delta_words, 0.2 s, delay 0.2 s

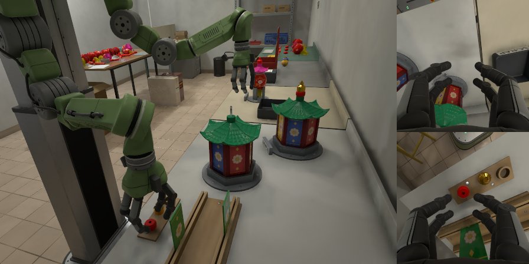R -135 425 440, 0 100 0, 72 0 69, 40, tips 18 -28 147, 18 28 147, -18 27 146, -18 -28 146. L 170 292 1003, 6 100 -4, 56 0 83, 44, tips 18 30 147, 18 -30 146, -18 -30 147, -18 30 147. Base. Camera 473, -3 43 90, 100 6 0

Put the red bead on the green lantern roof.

R down 3 tipaway 0 close 1t500500500m500500500r500500500 L right 0 open 1i500500500m500500499r500500500 B500500500
